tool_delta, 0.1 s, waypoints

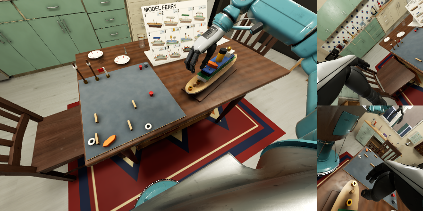R 154 275 384, 1 100 -1, -93 0 -37, 30, tips 15 24 125, 24 69 125, 7 69 125. L -464 40 15, 0 100 0, 43 0 -90, 96, tips 15 12 123, 21 -106 124, 4 -106 125. Base. Head -26 54. Camera 439, 0 81 58, 100 0 0

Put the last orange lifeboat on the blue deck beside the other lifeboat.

R532625532499500539499t500500500i500500500m500500500 L500500500 B500499500 E501500
